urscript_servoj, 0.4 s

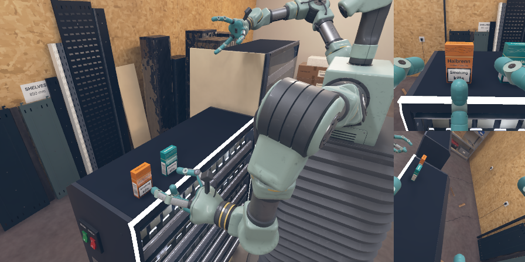R joints 145 36 -140 97 17 44 164, 525 -50 527, 23 93 -29, 97 -21 12, 142, tips 0 -82 147, 71 41 147, -71 41 147. L joints -22 111 -57 119 -49 -99 -41, 372 533 205, 100 -4 -2, -2 -86 51, 63, tips 0 55 146, 47 -28 147, 8 5 130. Torso joints 406. Camera 57 902 616, 48 -76 -45, -85 -53 0
servoj([2.5388, 0.6370, -2.4424, 1.7005, 0.2944, 0.7699, 2.8610]) # right
rq_move(0) # right
set_thumb([0.000, -0.082, 0.147]) # right
set_index([0.071, 0.041, 0.147]) # right
set_middle([-0.071, 0.041, 0.147]) # right
servoj([-0.3913, 1.9304, -0.9954, 2.0806, -0.8568, -1.7218, -0.7094]) # left
rq_move(143) # left
set_thumb([0.000, 0.055, 0.146]) # left
set_index([0.047, -0.028, 0.147]) # left
set_middle([0.008, 0.005, 0.130]) # left
set_torso([0.406])

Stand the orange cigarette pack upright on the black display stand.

servoj([2.5384, 0.6361, -2.4426, 1.6990, 0.2940, 0.7706, 2.8612]) # right
servoj([-0.3638, 1.9245, -1.0747, 2.0860, -0.8603, -1.8021, -0.6829]) # left
set_index([0.047, -0.027, 0.147]) # left
